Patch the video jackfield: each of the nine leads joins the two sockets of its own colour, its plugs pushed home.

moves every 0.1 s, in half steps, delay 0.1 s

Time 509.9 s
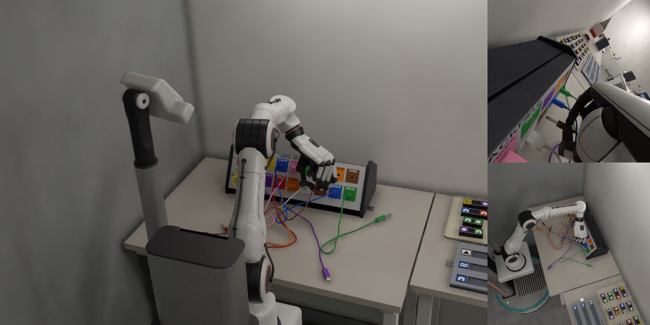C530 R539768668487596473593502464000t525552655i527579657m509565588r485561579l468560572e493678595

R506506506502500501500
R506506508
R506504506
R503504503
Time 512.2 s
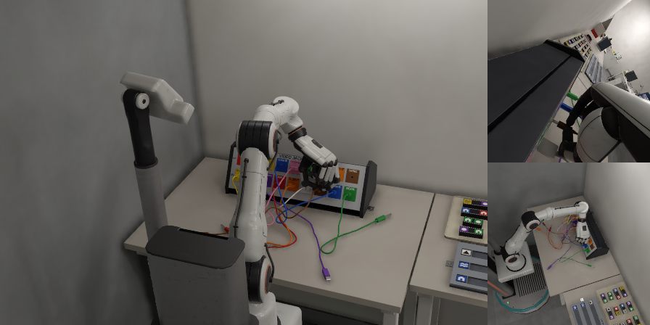C530 R541772674487596474593503464000t524550655i526580657m509565588r485561580l468560572e495682600

R499498496t500495500i499507500m500499503r500499502l501499501
R498496493t500495500i499508500m500498509r500500505l501499504
R497496490503500499500t500496499m500497510r500499506l501498505
R493494483512506496500m500498510r500499504l501497508
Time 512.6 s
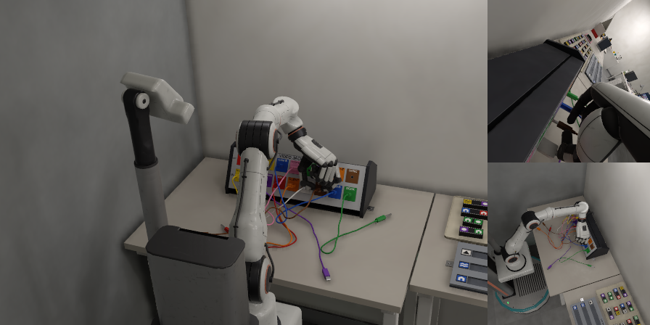C530 R541771673487596474593503464009t524545655i525588657m509563595r485561583l468559575e494681599

R490494475523510495500m499500508r501496506l501499504
R490494475527512495500m500500503r500497506l501500502
R493496478525512494500t500501500i500499499m500501503r500498505l501500502
R494498487516508497500r500500503
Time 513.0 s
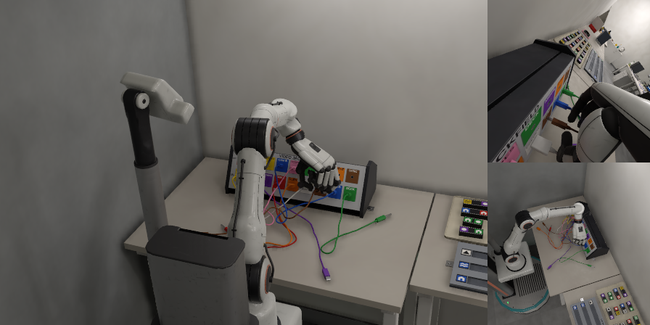C530 R539771670489599489591505459010t524544654i525589657m509561603r486557590l469557580e492675590

Rr500500503l500500502
Rl500500502
hold
Rt500502500i500498500l501499502
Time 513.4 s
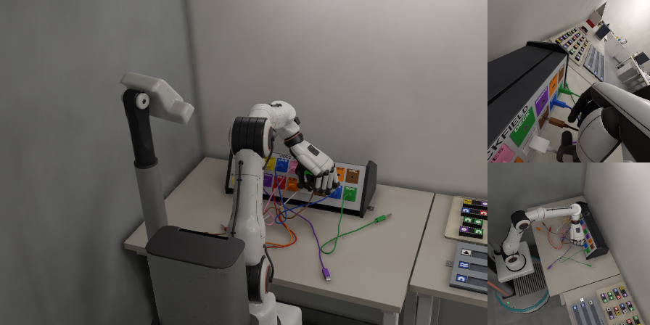C530 R539771669490599496590507457009t524545654i525589656m509562605r486557594l469556583e491672585

Rt500504500i501495500
R503500497t500504500
Rt500504500i501495500
R503500499500498500500i500495500
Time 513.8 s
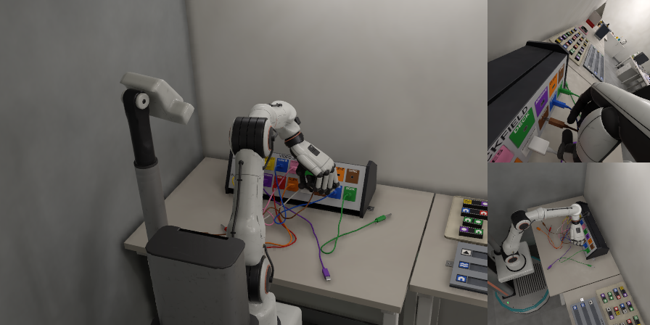C530 R539771669490599496590507456004t524548654i526585656m509562605r486557594l470555584e491672586

Rt500503500i500495500
Rt500503500i500495500
Rt500503500i501495500
Rt500504500i501495500
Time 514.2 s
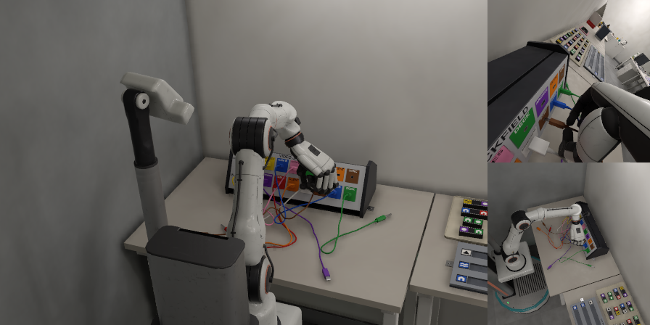C530 R539771669490599496590507457000t524552655i526579657m509562605r486557594l470555584e492672586

R500498500t500504500i501495500
R502500501t501504498i501495497r500501499
R502502505t502515492i503485491m500500497r500501496l500501497
R503504510t504525486i505476484m500499495r500500496l501501496
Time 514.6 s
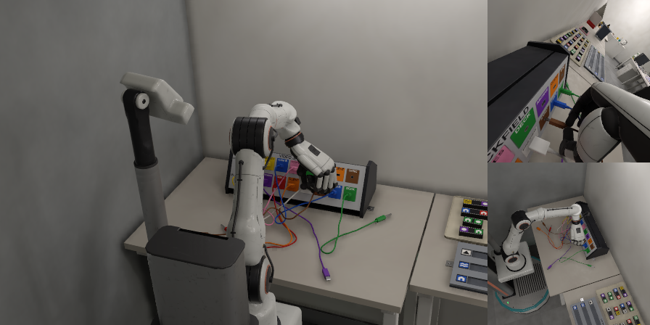C530 R539771670490599496590507457000t525555654i529577657m509562604r486557593l470556584e492673586

R504506514t504527484i504473481m500500495r500500496
R505508523m500500495r500500496l501501497
R506512525t505524486m500500496r500500496l501501497
R505512523m500500496r500501496l500501497
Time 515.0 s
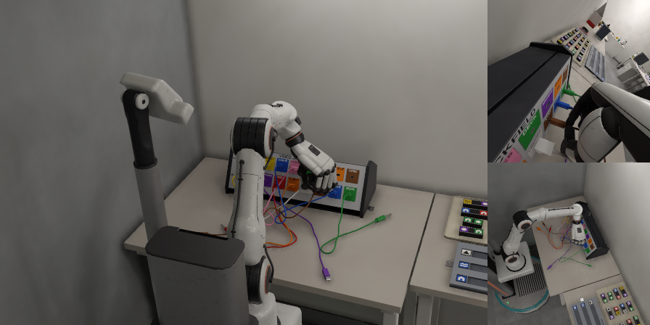C530 R540772672490599496590507457000t523557653i526577657m509562598r486557588l470557579e492674588

R505510523m500500496r500501496l500501497
R504510525m500500496r500501496l500501497
R505510523m500500496r500501496l500501497
R505510521
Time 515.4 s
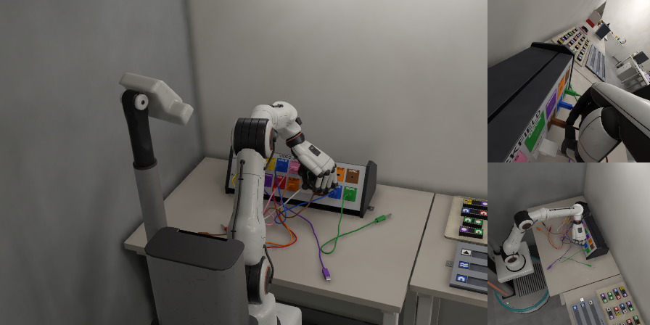C530 R540773673491599496589507455000t522557653i526577657m509562593r486558583l470558575e493675591

R505506515497496501500m500501497r499501497l500501498
R506502508
R504500506m500502498r499502498
R503500503
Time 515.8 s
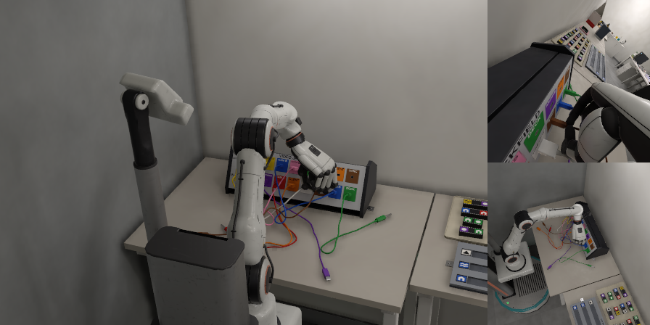C530 R540773673491599496590507456000t522557653i526577657m509563589r486559580l469560573e493675590

hold
hold
R501498503i506474482r500501500
R500494500t505515492i504483488m500500503r500499502l501499502
R499484496t503497500i501502496m499498510r500498509l501499505
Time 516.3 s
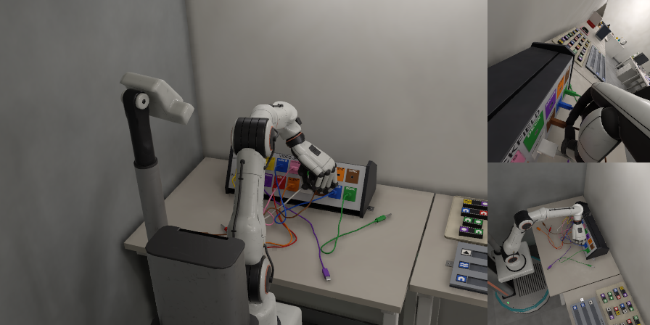C530 R540773672490599495590507457000t522557653i526577657m509564589r486560580l469559573e492674589

R498472493t502485502i498515499m499499510r500498508l501498506
R497460490t501482502i498518500m500499506r500499505l501497508
R497462490i498514502m500500503r500500503l501498506
R498476493t499495500i499504500m500500503r500500503l501498504
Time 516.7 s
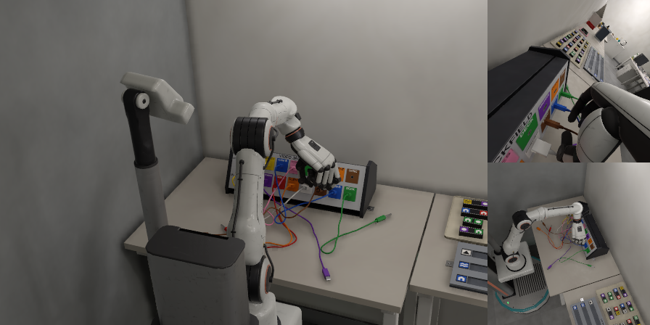C530 R540766671490599495590507457017t525540655i524594656m509562599r486558589l470556582e492673586

Rm500499506r500500503l500500502
Ri500499500r500500503
Rt500501500m500500503l500500501
Rr500499502
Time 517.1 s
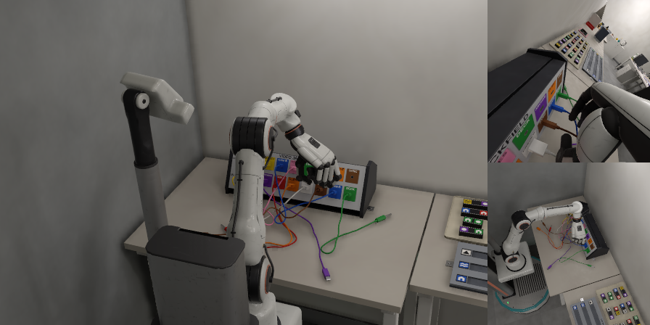C530 R540765671490599495590507457017t524539655i524594656m509561605r486558592l469556584e492672586

R501490498e500492500
R501474498e500476500
R499458497e500462500
R499450497e501456498
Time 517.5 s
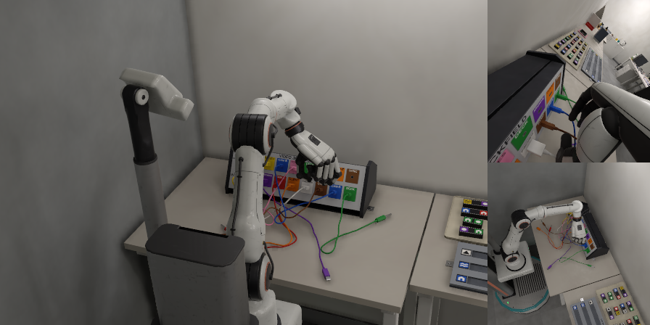C530 R540761671490599495590507457016t524540655i524593656m509562605r486557594l470555585e492670586

R501448498e501456498
R501452498e500458500
R501458498e500460500
R501458498e500460500
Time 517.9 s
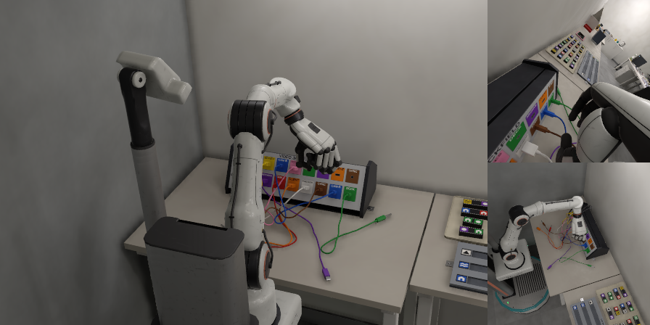C530 R539750671490599495590507457016t524540655i524593656m509562605r486557594l470555585e491658586

R501460498e500460500
R501464498e500460500
R499476497e501466503
hold
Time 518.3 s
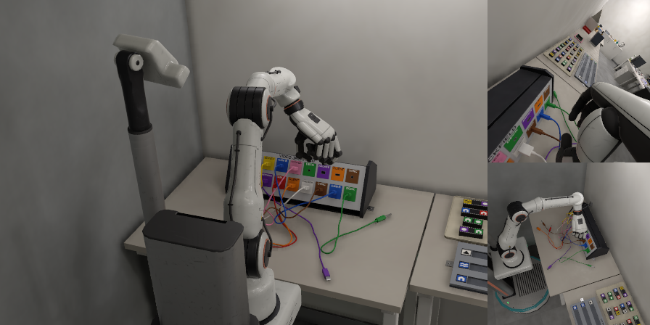C530 R540743671490599495590507457016t524540655i524593656m509562605r486557594l470555585e492650586

hold
hold
hold
hold
B499498500
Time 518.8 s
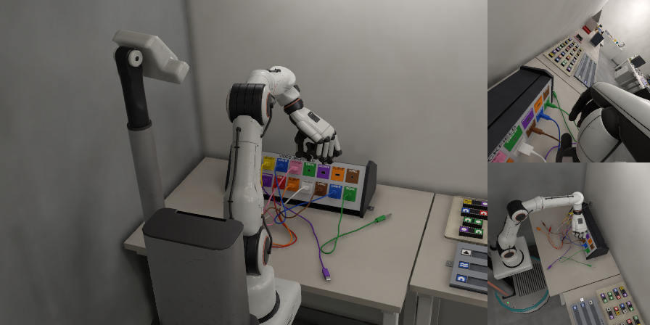C530 R539743671490599495590507457016t524540655i524593656m509562605r486557594l470555585e492650586

B495489500
B490475500
B485461500
B481452500
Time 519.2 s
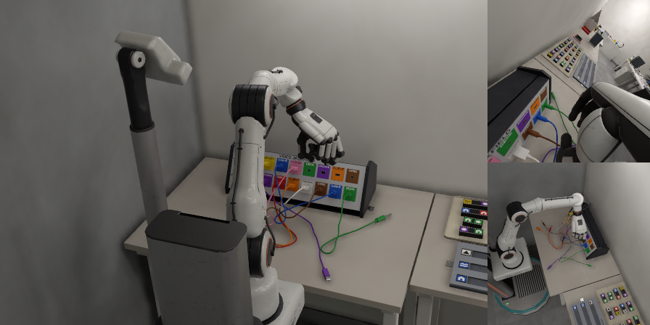C530 R543743667491599495590506457016t524540655i524593656m509562605r486557594l470555585e495650582

B480448500
B480450500
R500498500 B483456500
B486466500
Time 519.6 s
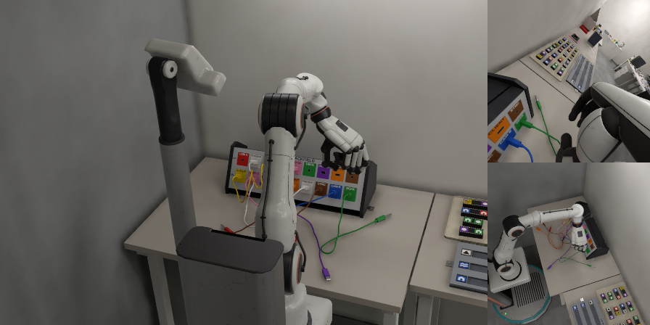C530 R561742651490599495590507457016t524540655i524593656m509562605r486557594l470555585e512650566

B492478500
hold
hold
hold
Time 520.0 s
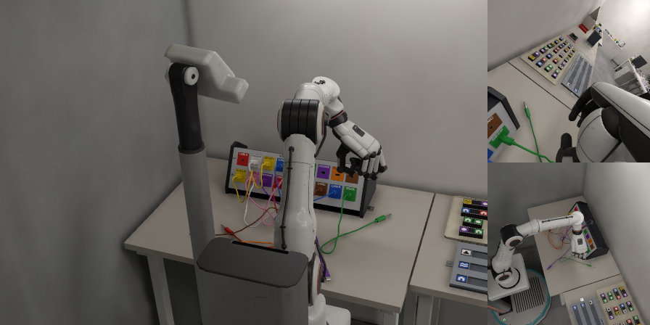C530 R569742643490599496590507457016t524540655i524593656m509562605r486557594l470555585e521650558

hold
hold
R497500497501492504500
R489500496499484508500
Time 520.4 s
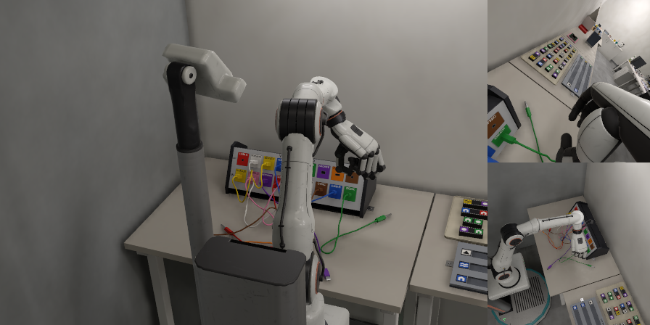C530 R568742644490599495590507457016t524540655i524593656m509562605r486557594l470555585e520650559

R480500495498470512500
R472502496500456519500
R463506496500446523500
R455506495501436526500
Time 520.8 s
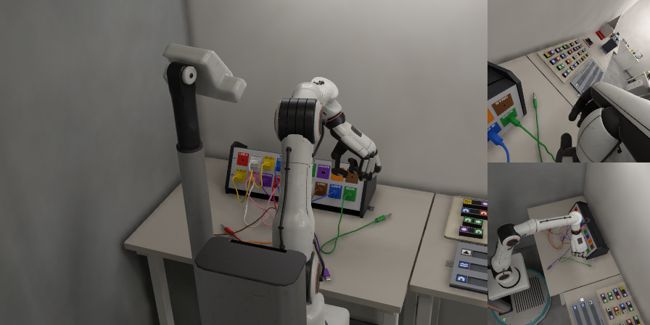C530 R564743643482598490596515478016t524540655i524593656m509562605r486557594l470555585e520647554

R449508495502432524500
R443510493507432524500
R439512493508432524500
R435512492511432523500
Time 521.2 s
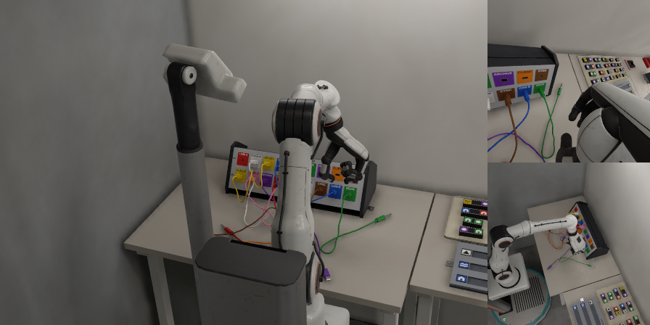C530 R550746641472593478588535532016t524540655i524593656m509562605r486557594l470555585e517643543

R429516490516434521500
R423518490521436520500
R417520488523438519500
R410524485527438520500
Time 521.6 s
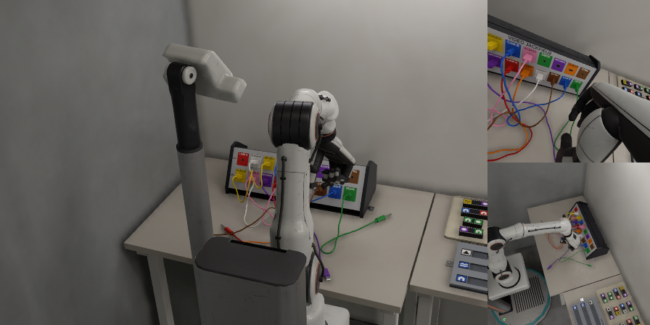C530 R537749640471592473560540569016t524540655i524593656m509562605r486557594l470555585e516641537

R403528485529444521500
R402530484529452519500
R402532484528462518500
R404534483528470518500
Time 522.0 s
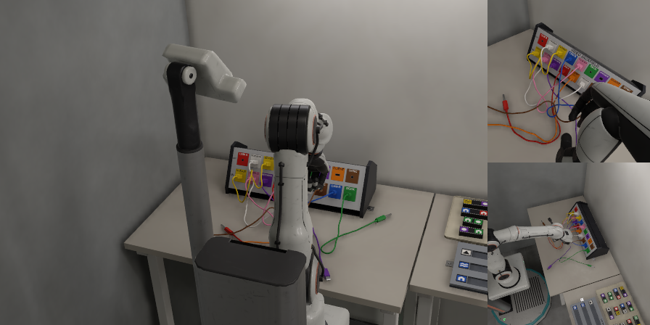C530 R516756637471593477519529594016t524540655i524593656m509562605r486557594l470555585e514640530

R408534485525478519500
R410536483521484518500
R412536484518488515500
R414536485514494514500
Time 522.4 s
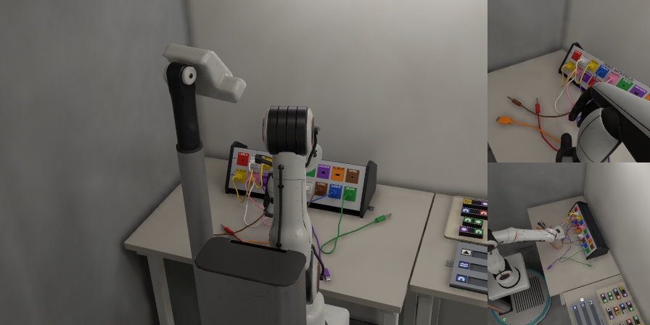C530 R493764634463592488496511599016t524540655i524593656m509562605r486557594l470555585e512640529

R414538485512496513500
R416538485511498512500
R419538489507498509500
R421540489505498504500
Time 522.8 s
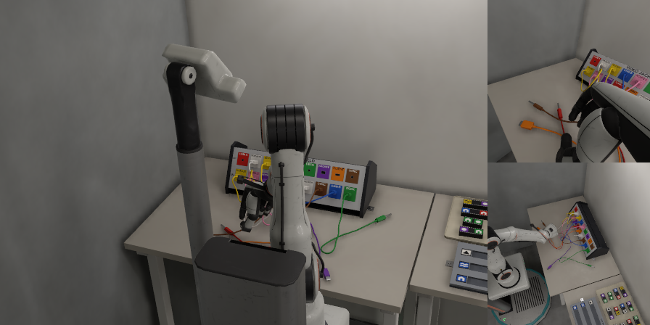C530 R474773632457590494492503600016t524540655i524593656m509562605r486557594l470555585e510641534

R426538489504498499500
R434532489505498498500
R448526490503498497500
R467516493
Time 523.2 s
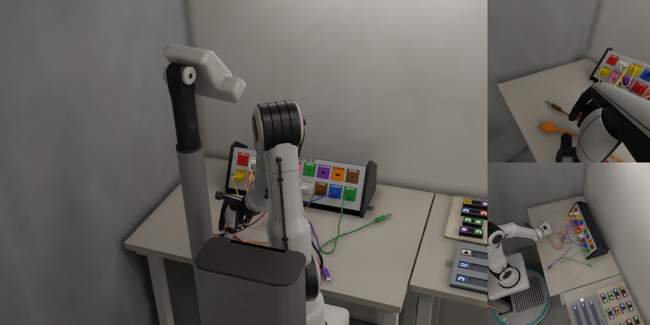C530 R460780630458591495490500599016t524540655i524593656m509562605r486557594l470555585e507642539

R480508495503498499500
hold
hold
hold
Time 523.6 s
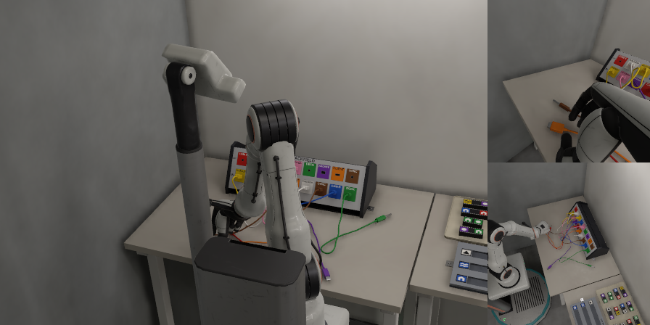C530 R455783629460592496488499599016t524540655i524593656m509562605r486557594l470555585e505643542

hold
hold
R502500501
hold
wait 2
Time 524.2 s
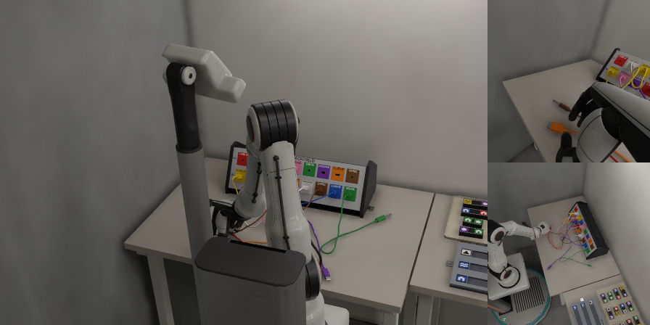C530 R455783629460591496488499599016t524540655i524593656m509562605r486557594l470555585e505643542

R490502503500494500500
R478510507502488501500
R473522510504488501500
R476534507504490501500
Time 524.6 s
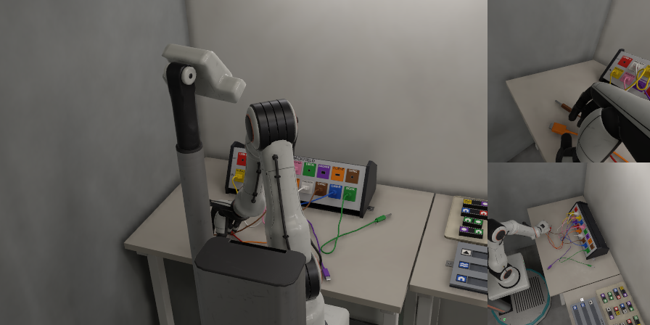C530 R451785631460591494483498598016t524540655i524593656m509562605r486557594l470555585e503645547

R486534504502494501500
R497530501
R503518499
R503510499501500503500
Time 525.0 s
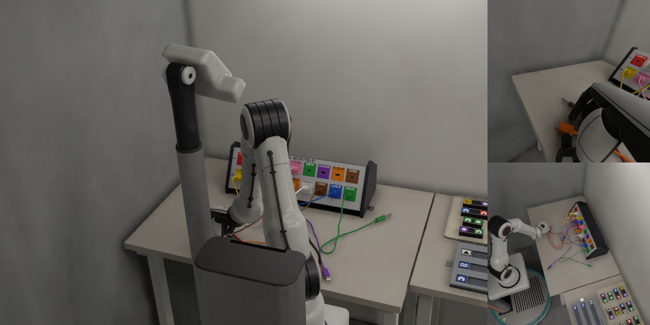C530 R449793631460592493479498598016t524540655i524593656m509562605r486557594l470555585e501648554

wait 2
R501502498
hold
Rt499501501i500497500
Rt500504500i501495500
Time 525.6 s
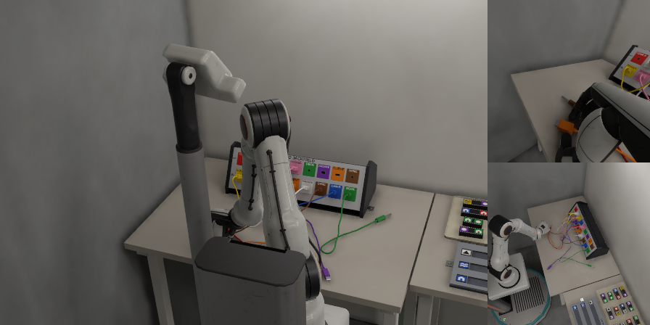C530 R449793632459591494479497598016t525540654i524593656m509562605r486557594l470555585e501648555

hold
Rt499503500i500495500
Rt499502501i500495500
Rt499502501i500495500
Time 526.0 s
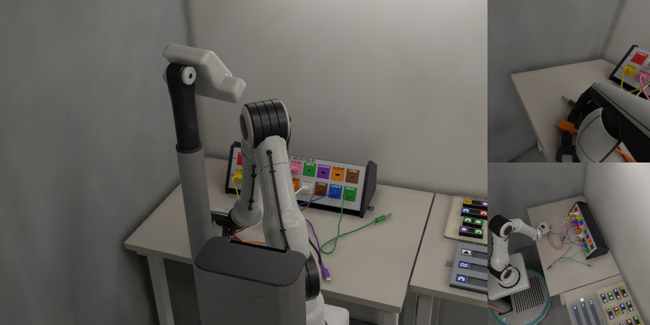C530 R449793632459591494479497598009t525544654i525587657m509562605r486557594l470555585e501648555

Rt499503501i500495500
Rt499500500i500499500
Rt500502499i501497498m500500499r500500499l501500499
Rt500506497i501493496m500500496r500500496l501500496
